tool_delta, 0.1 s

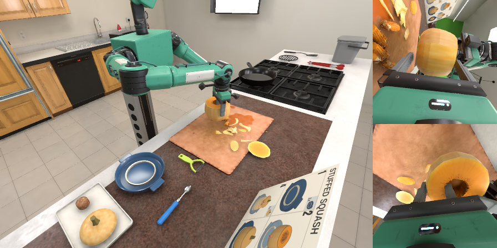R 141 488 759, 1 100 -1, -22 1 98, 42. L 141 498 843, -30 1 -95, 0 -100 -1, 110. Base. Camera 618, -4 59 81, 100 6 0

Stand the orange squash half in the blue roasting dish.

R500501497499500500491 L500500500500500500500 B500500500
